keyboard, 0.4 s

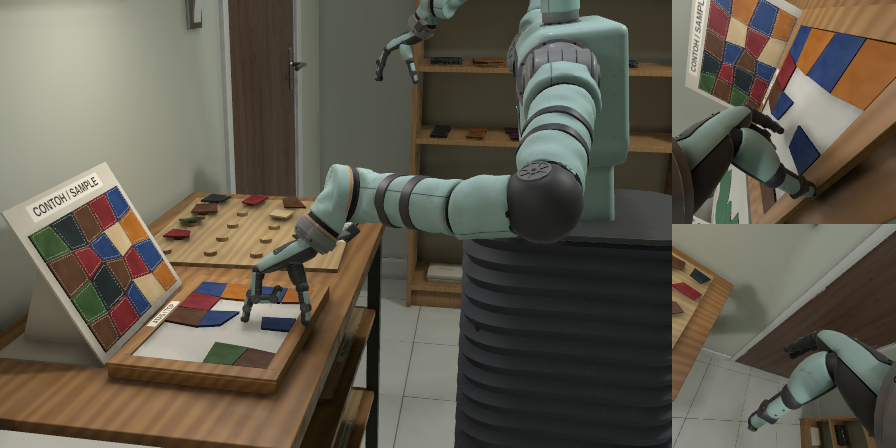R 140 211 1777, 0 100 0, -81 0 59, 81, tips 13 -10 103, 18 89 104, 3 90 105. L -86 449 983, -5 94 -33, 99 1 -10, 51, tips 13 4 104, 13 -82 106, 6 -37 61. Base. Camera 486, 0 30 95, 100 0 0

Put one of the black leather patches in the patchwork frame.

L> d2 r26 w30 i2 e6 middle -1 0 1
